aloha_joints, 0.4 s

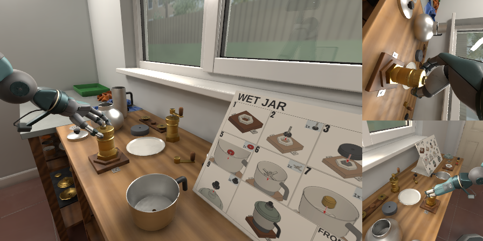R joints -11 10 135 -20 -58, 559 76 910, 56 -41 -72, 60 80 0, 54, tips 15 13 124, 24 82 125, 6 82 125. Torso joints 530. Base. Camera 398 -480 1152, 62 70 -36, 75 -66 2
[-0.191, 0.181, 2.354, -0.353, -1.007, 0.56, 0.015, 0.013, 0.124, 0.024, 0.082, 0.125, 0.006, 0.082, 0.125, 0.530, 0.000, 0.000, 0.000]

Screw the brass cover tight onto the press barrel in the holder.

[-0.168, 0.190, 2.213, -0.047, -0.681, 0.39, 0.016, 0.025, 0.123, 0.024, 0.074, 0.125, 0.006, 0.074, 0.124, 0.530, 0.000, 0.000, 0.000]
